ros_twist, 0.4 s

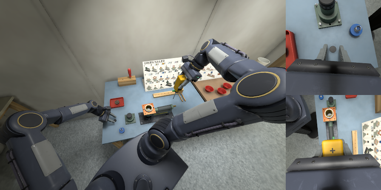R 192 -478 1165, 20 36 -91, 87 -49 -1, 42. L 419 -72 844, -35 -36 -87, -72 70 0, 36. Base. Head -41 53. Camera 28 -50 1589, 46 -39 -80, -65 -76 0

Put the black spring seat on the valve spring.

right_twist: {linear: {x: 0.000, y: 0.000, z: 0.000}, angular: {x: 0.00, y: 0.00, z: 0.00}}
right_gripper: {position: 0.032}
left_twist: {linear: {x: 0.004, y: 0.001, z: -0.052}, angular: {x: 0.00, y: 0.00, z: 0.00}}
left_gripper: {position: 0.036}
cmd_vel: {linear: {x: 0.000, y: 0.000}, angular: {z: 0.000}}
head: {pan: 0.00, tilt: 0.00}
